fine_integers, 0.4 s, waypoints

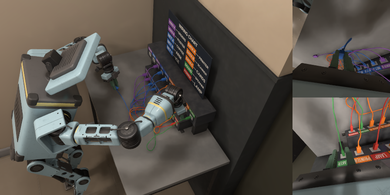R 674 -294 197, 29 -1 -96, 2 100 0, 25. L 429 113 125, 18 -28 -94, 84 54 0, 15. Base. Camera 129 -1118 1388, 26 63 -74, 93 -37 1
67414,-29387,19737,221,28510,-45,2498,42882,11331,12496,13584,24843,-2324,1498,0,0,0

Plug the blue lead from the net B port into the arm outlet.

67420,-29399,19733,222,28513,-49,2498,51243,16835,14555,7740,27021,-1250,0,2,1,1
